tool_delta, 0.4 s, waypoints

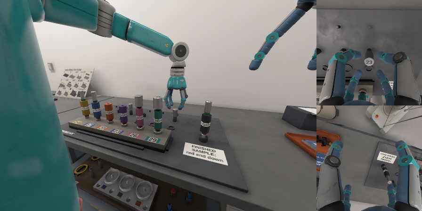R 231 -14 160, 0 100 0, -64 0 77, 126, tips 0 -73 123, 72 0 123, 0 72 123, -72 0 123. L 78 142 452, 0 100 -1, 91 1 42, 48, tips 0 31 123, 31 0 123, 0 -31 123, -31 0 123. Base. Head 50 18. Camera 1080, 0 30 95, 100 0 0

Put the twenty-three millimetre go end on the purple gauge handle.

R500500500 L499499528500500500472t500489499i487500498m500514498r512500499 B500500500
